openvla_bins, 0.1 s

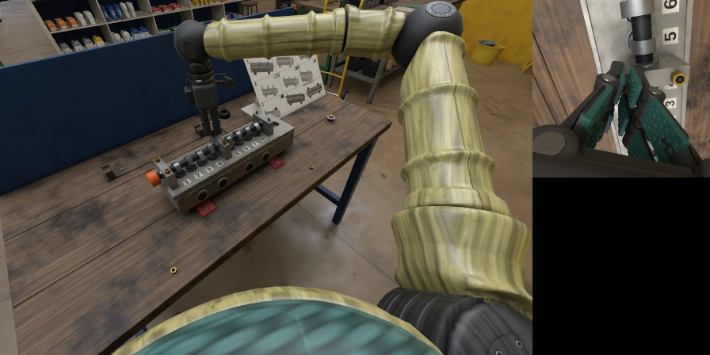R -164 -148 681, 0 68 73, 29 70 -65, 6. Base. Camera 571, 0 -68 -73

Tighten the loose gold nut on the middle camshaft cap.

128 128 128 128 154 157 0 128 128 128
